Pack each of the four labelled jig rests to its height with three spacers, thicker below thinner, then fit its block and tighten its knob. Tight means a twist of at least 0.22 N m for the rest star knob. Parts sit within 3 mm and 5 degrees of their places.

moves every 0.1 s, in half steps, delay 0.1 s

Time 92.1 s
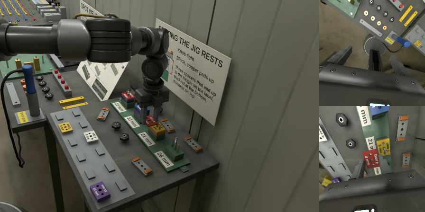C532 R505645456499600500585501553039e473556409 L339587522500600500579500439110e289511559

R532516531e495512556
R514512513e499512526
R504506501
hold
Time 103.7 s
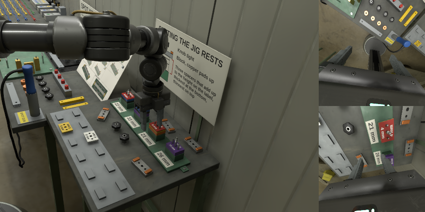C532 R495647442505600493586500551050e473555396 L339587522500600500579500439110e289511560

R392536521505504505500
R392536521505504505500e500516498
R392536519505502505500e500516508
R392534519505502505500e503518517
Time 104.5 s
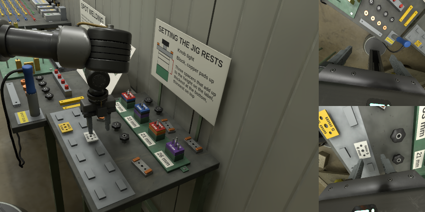C532 R453660450501600499588500547050e474563401 L339587522500600500579500439110e290511560

R470508506502500502500
R492504500502500502500
R500500498
R500500500
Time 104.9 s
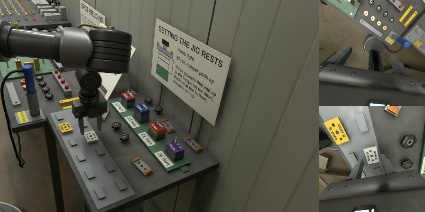C532 R450661450500600500588500547050e474564403 L339587522500600500579500439110e290511560

R500502500
R500518500
R500534500
R500532500
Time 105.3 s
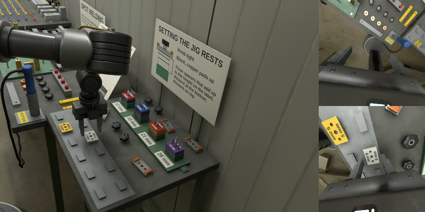C532 R450666451500600500588501547050e474566404 L338587522500600500579500439110e290511560

R500522500
hold
R498502500
hold
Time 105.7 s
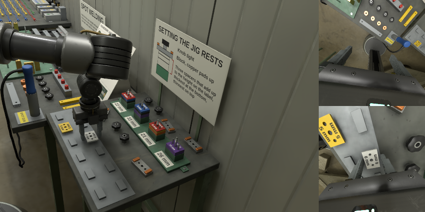C532 R450668451500600500588500547050e473568404 L339587522500600500579500439110e290511560

R500500500500502500477
R500500500
R500500500500500500500
hold
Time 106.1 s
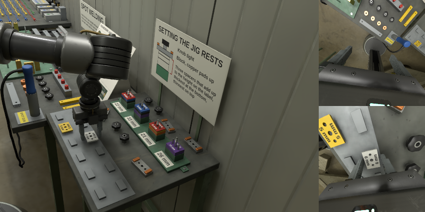C532 R450668451500600500588500547040e473568404 L339587522500600500579500439110e290511560

hold
hold
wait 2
R504484499
R515466497
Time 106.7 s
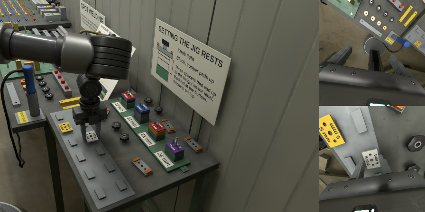C532 R450667451500600500588500547039e473567404 L339587522500600500579500439110e290511560

R541454490500498500500
R569452483
R585460483500498500500
R592468480500498500500e495476462
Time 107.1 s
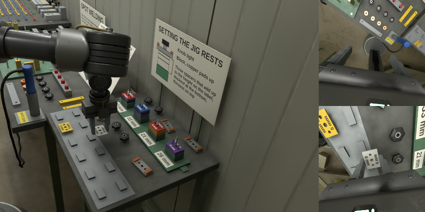C532 R463657448499600500588500548039e473562394 L338587522500600500579500439110e290511560

R594474480500498500500
R594474480500496498500
R594474480
R594476480498498498500
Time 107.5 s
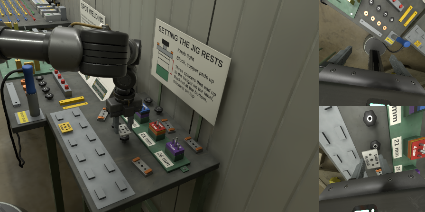C532 R484652443499600500587500550039e473558389 L339587522500600500579500439110e289511560

R596476481498498500500
R594476480500496500500e501482515
R594476480
R596476481498498498500
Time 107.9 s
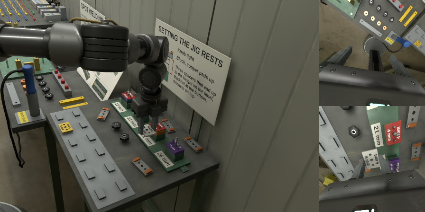C532 R505646439499600500586501552039e473555392 L339587522500600500579500439110e289511560

R594482478498498498500
R590492482
R566506487498498498500
R538516493
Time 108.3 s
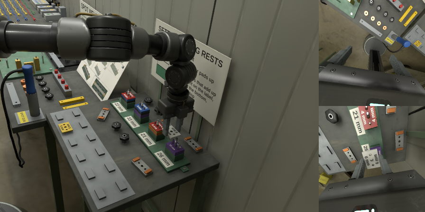C532 R524644435499600500585501553039e473557405 L339587522500600500579500439110e289511560

R517512497
R504504499
hold
hold
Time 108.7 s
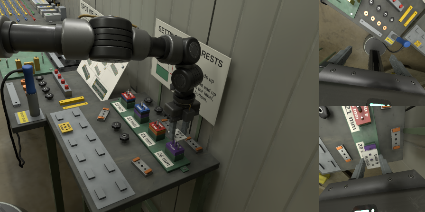C532 R526646434500600499585500553039e473558408 L339587522500600500579500439110e289511560

R498504500
R498508500
R498512498
R500516498
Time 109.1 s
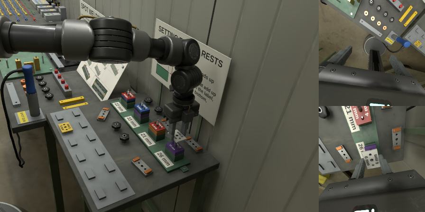C532 R526648434500600499585500553039e473559407 L339587522500600500579500439110e289511560

R500524500
R500530500
R500532502
R500532502
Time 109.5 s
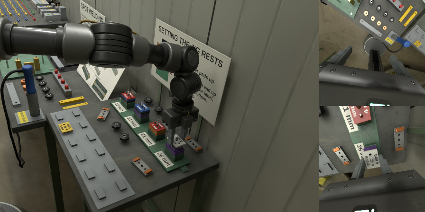C532 R526654434500600499585501553039e473563409 L339587522500600500579500439110e289511560

R498524500
R500512500
hold
hold
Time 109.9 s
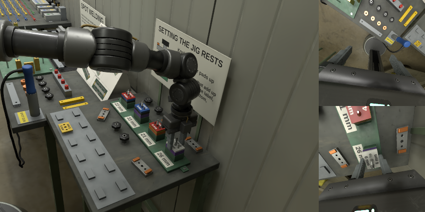C532 R526657434500600500585500553039e473565409 L339587522500600500579500439110e289511560

hold
R498502500500500500514
R498502500500500500511
hold
R500500500
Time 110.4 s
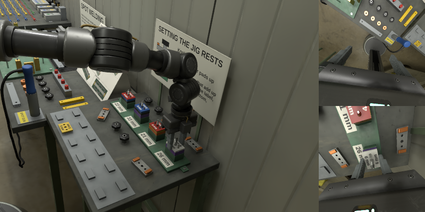C532 R525658434500600499585500553050e473566409 L339587522500600500579500439110e289511560

R500496500
R500480500
R498460500
R494438501
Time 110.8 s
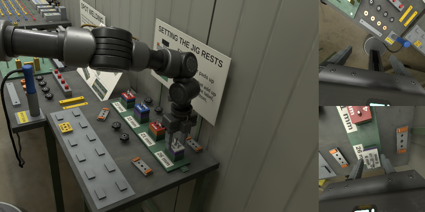C532 R525653434500600500585500553050e473563408 L339587522500600500579500439110e289511560

R483426505
R452444513e498454449
R422474521e497470436
R405498524e496490440
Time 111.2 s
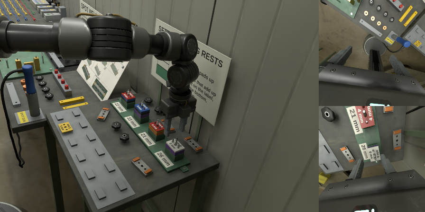C532 R518642436500600500585500553050e473554397 L339587522500600500579500439110e289511560

R403514525
R403522527
R403524527
R401524527
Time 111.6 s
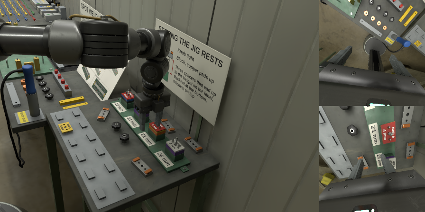C532 R497645442501600499585500553050e473556390 L339587522500600500579500439110e289511560

R401522527
R401522525e502508513
R401524527e503506523
R401524527e506508532
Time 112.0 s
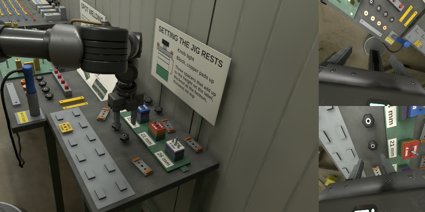C532 R473650448501600500585500553050e473558393 L339587522500600500579500439110e289511560

R403524527e503512544
R403524527e504512550
R401522525e502514560
R401520527e497514573
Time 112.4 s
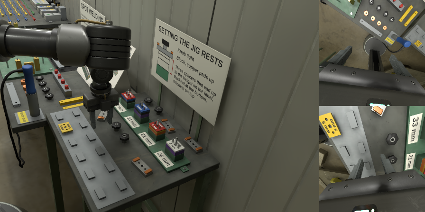C532 R454655453500600500585500553050e474560405 L339587522500600500579500439110e290511560

R401524525e496520581
R403520525e490518588
R409518526
R429516520
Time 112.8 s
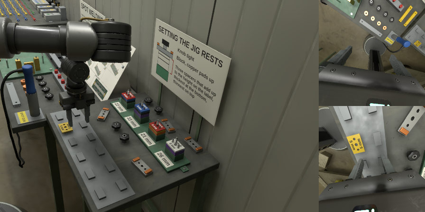C532 R432660459500600500585500553050e471565424 L339587522500600500579500439110e290511560

R451510512
R474506505
hold
hold
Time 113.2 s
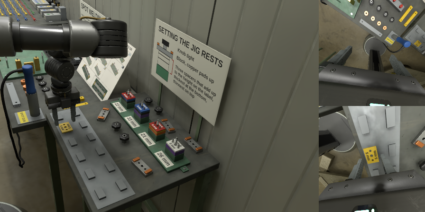C532 R423662461500600499585500553050e469567431 L339587522500600500579500439110e290511560

hold
R500518502
R500534502
R502532500
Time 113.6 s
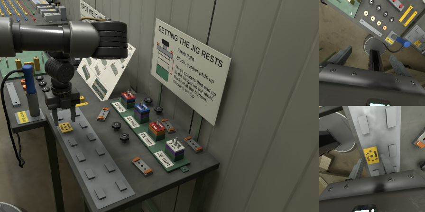C532 R423665461500600499585500553050e469570431 L338587522500600500579500439110e289511560

R502520500
R500510500
hold
hold
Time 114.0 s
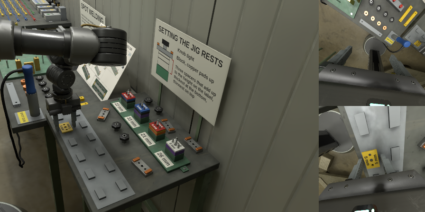C532 R424668461500600499585500553050e468572431 L339587522500600500579500439110e289511560

R500498500502500500478
hold
R500500500500500500500
hold
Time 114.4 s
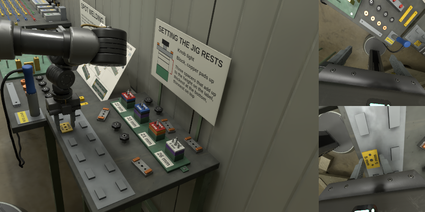C532 R424668462500600500585500553039e469572431 L339587522500600500579500439110e289511560

hold
hold
R507484497
R518466493
